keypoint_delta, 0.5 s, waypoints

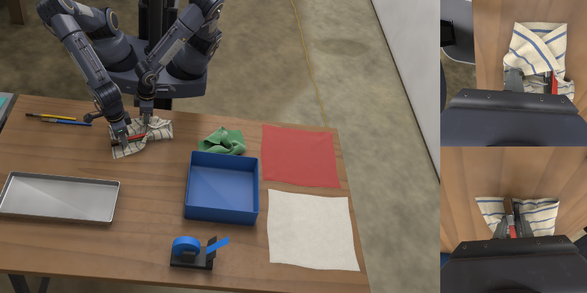R -192 1229 1150, 19 98 8, -37 0 93, 27. L -124 1233 1260, 0 100 0, 8 0 -100, 0. Base. Camera 1248, 9 73 68, 99 -12 0

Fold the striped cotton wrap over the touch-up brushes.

R467498487496500502500500494 L500502501500500496500500505 B500500500
